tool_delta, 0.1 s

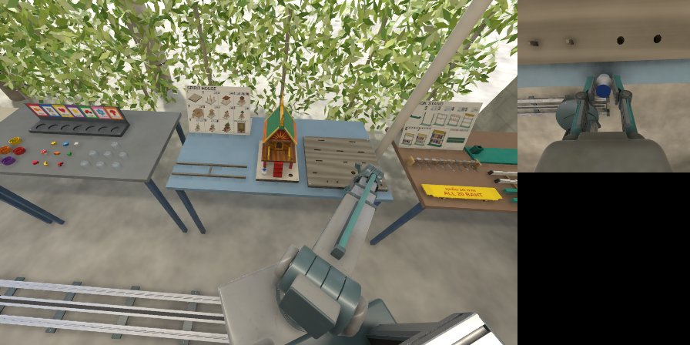R 476 889 568, 2 97 26, 100 0 -6, 28. Base. Camera 909, 0 79 61, 100 0 0

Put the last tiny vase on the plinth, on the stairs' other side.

R510489474500500500498 B500500500
